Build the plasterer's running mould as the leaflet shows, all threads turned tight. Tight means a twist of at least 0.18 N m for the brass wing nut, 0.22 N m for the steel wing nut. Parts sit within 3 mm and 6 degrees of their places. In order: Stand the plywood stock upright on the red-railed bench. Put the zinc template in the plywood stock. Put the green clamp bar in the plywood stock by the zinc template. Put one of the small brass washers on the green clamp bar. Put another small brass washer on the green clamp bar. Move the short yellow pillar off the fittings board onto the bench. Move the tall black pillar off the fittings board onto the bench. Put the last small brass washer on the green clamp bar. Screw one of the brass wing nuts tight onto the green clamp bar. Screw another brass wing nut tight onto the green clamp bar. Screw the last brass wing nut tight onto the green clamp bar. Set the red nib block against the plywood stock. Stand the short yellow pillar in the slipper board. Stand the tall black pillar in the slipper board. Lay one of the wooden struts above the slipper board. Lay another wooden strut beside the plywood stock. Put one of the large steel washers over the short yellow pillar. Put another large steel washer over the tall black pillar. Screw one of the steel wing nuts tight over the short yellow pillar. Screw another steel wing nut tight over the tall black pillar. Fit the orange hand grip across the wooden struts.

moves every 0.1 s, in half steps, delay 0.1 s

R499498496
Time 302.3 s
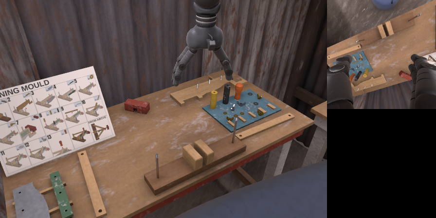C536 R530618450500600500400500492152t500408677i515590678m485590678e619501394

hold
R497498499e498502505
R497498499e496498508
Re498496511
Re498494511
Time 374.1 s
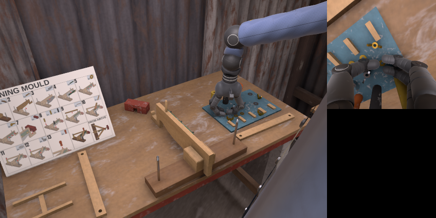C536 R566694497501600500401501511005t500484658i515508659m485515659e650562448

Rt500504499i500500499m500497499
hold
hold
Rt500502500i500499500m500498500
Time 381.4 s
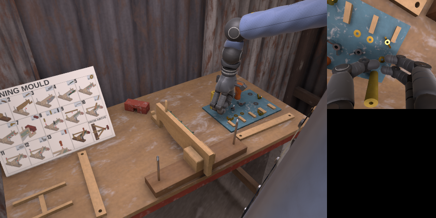C536 R558684492483598489435480427005t500484658i515516660m485509659e655557446

R455468425463498564500t500503499i500495498m500499500e577518459
R450472422459498571500e567524460
R451478426459498571500
R458482432462498568500e536540471
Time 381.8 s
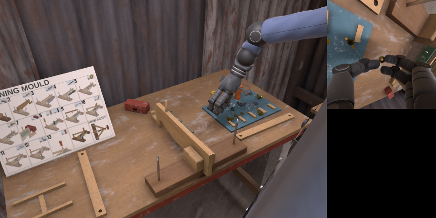C536 R546678476441573464457434438005t500485658i515516661m485508659e669562438

R461488437467498562500e520546478
R464488445470500555500
R465490447473500550500
R461492443473500550500e494564487
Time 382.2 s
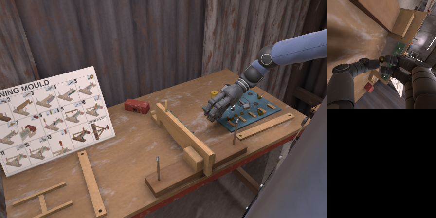C536 R538676464420537452487412454005t500485658i515516661m485508659e672572434

R456494441473502550500e487570487
R453494436474502547500e478586486
R455494444481502536500e483586481
R462496458487502524500i500494497
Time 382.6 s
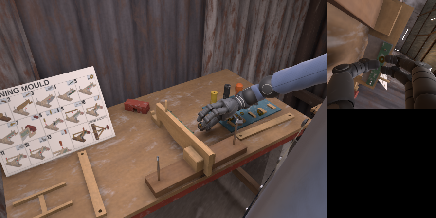C536 R529674453414507449511406468005t500485658i515516661m485508659e669585432

R477496476494502513500
hold
R497498497
hold
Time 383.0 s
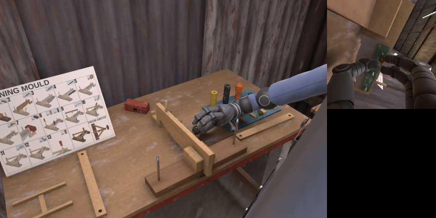C536 R526674451414501449516406470005t500485659i515516661m485508659e668590430

R499498496
hold
R499498492
R500500483501500502500
R497500480
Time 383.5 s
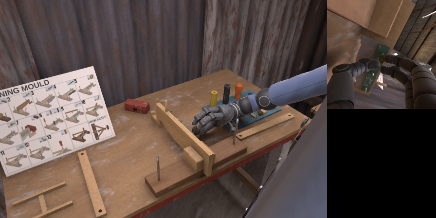C536 R526674449414501449517406470005t500485659i515516661m485508659e668591430

R493498486
R489496491
R491496493
hold
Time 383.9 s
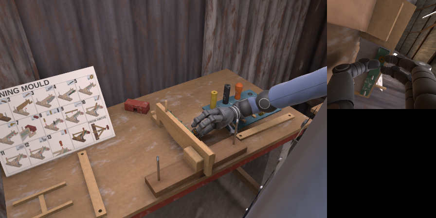C536 R524674447414500450517406470005t500485659i515516661m485508659e668591430

R499498496
hold
hold
R499496498
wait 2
R501496497
hold
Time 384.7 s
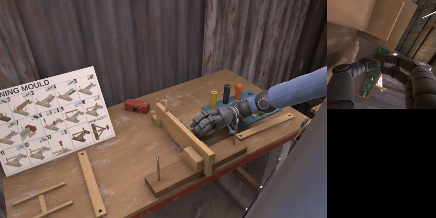C536 R524674447414500450517406470005t500485659i515516661m485508659e668591430

hold
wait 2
R497498497498500501500
R496498495
hold
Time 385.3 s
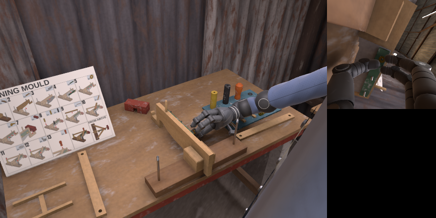C536 R524674447414500449517406471005t500485659i515516661m485508659e668592430

R499496496
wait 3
R497498497
hold
R497496497
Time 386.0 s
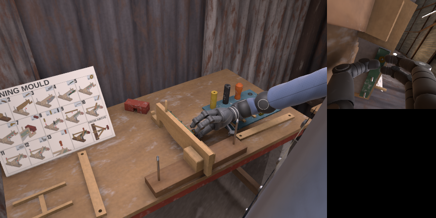C536 R523674447414500449517406471005t500485659i515516661m485508659e668592430

R499496496
hold
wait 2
Rt500503499i500493496
hold
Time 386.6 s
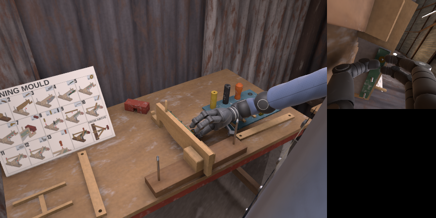C536 R523674447414500450517406471005t500484659i515516661m485508659e668592430

R494496496
R491496493
R490498491
R491498493
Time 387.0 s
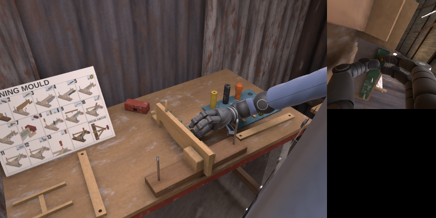C536 R522674446414500449517406471005t500484660i515515660m485508659e667593430

hold
R497496497
hold
hold
Rt500503498i500496498
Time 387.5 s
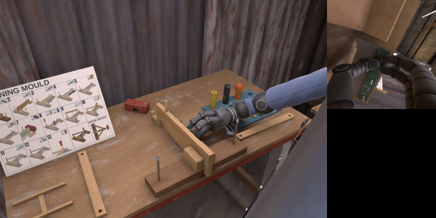C536 R521674446414500450517406471005t500484660i515515660m485508659e667593430

Rt500501499i500499499
Rt500499500i500501500m500501500
Rt500497500i500502500m500503500
Rt500496500i500504500m500504500
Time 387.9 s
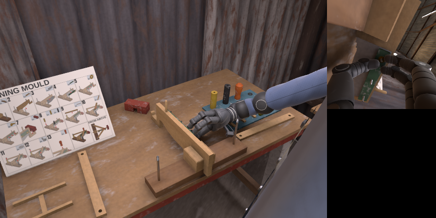C536 R521674446414500450517406471008t500482660i515516660m485510659e667593430

Rt500496500m500508501
Rt500498499i500501500m500508501
hold
hold
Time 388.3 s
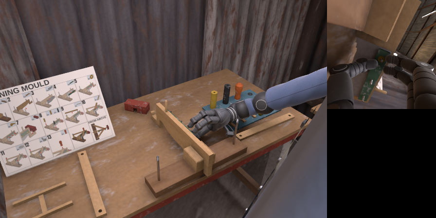C536 R521674446414500450517406471016t500479659i515518660m485517659e667593430

hold
hold
R515498506
R531498515499500498500t500501500
R541496522497500491500i500499500m500499500
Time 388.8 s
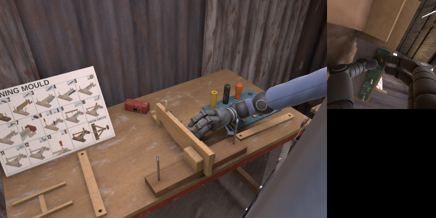C536 R524674447414500450517406471016t500480659i515518660m485518660e668592429

R545494527492500482500
R552494535483502463500t500501500
R559494541474506448500
R557492544470510436500
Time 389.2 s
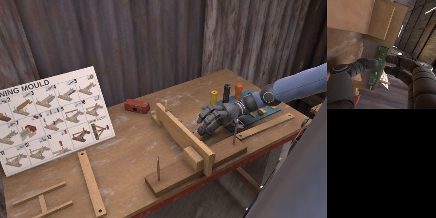C536 R534674454414512451497402481014t500481658i515517660m485517660e674581430

R553492543468514433500
R550492540470518432500
R548492536471522434500e510446505
R545492537473526435500e503454508
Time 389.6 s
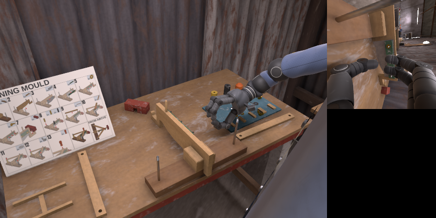C536 R547674464422544456446416512014t500481658i515517660m485517660e679568430

R542494536476530436500e500464506
R541494532477536438500
R539494533479540440500
R540494535484542440500
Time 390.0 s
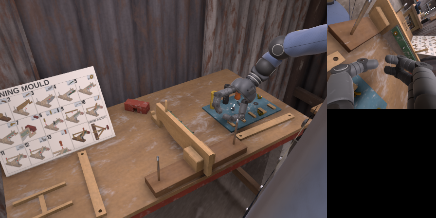C536 R557674473437569464424452543014t500481658i515517660m485517660e681561430

R539496533486546441500
R539496533489550444500
R540498535492552446500
R540498537495554449500
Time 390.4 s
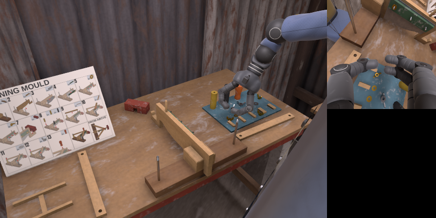C536 R566674480455586475430484570014t500481658i515517660m485517660e679559432

R540502537500556451500e473492520
R543504538503560453500e471492521
R545508539508560455500
R549516542511560458500
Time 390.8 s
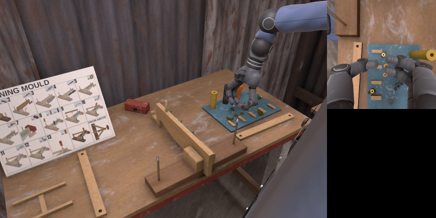C536 R578676490483598490470504595014t500481658i515517660m485517660e674557435

R546522541513554464500
R533530529510538475500
R519532517507522485500
R506522506
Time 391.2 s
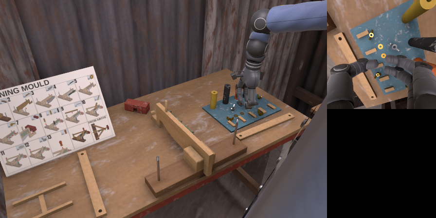C536 R587682497500600499500501600014t500481658i515517660m485517660e669560438

R500506500503502497500
hold
hold
R501514496
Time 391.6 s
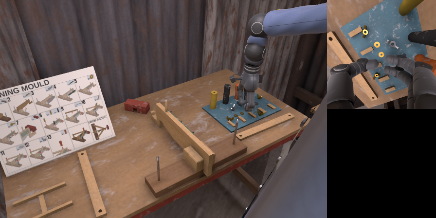C536 R587684497501600500501500600014t500481658i515517660m485517660e668560439

R501534496
R499540496
R497534499
R499526498
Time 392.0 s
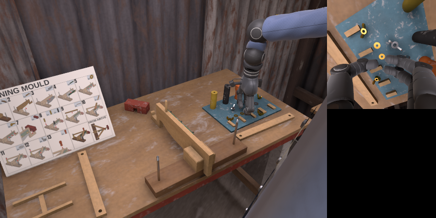C536 R587691497501600500501500600014t500481658i515517660m485517660e667564439

R499516498e489504506
R499506496
hold
Rm500501501
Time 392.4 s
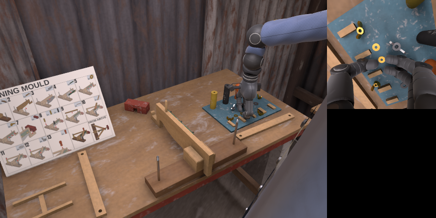C536 R587694497501600500501500600013t500481658i515517659m485517659e666563440

Ri500501501
Rt500499501
hold
R499500496t500503501i500497501m500497501
Rt500504501i500496501m500496501
Rm500495500
Rt500499500i500500501m500495500
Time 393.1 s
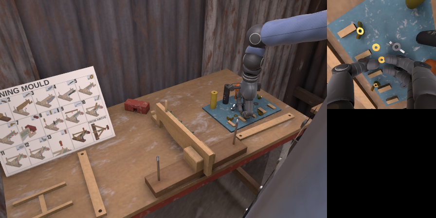C536 R587694497501600500501500600008t500484659i515516660m485513660e666563440

Rm500495500
Rm500495500
Rt500501500i500499500m500501500
Rt500502499i500498499m500500499
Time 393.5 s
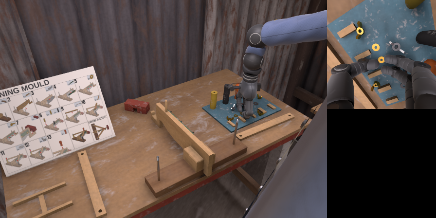C536 R587694497501600501501499600006t500483658i515515660m485509660e666563440

Rt500503499i500497499m500500499
hold
Rt500503499
Rm500499500
Ri500496499
R499498498
R499488498
R499474496500498500500
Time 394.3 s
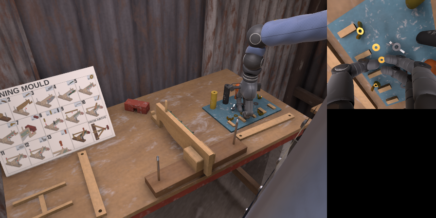C536 R587694497501600500501500600006t500484658i515515660m485509659e666563440

R499460496497490503500
R496452495494478508500
R486442490491462518500
R474438486490446527500
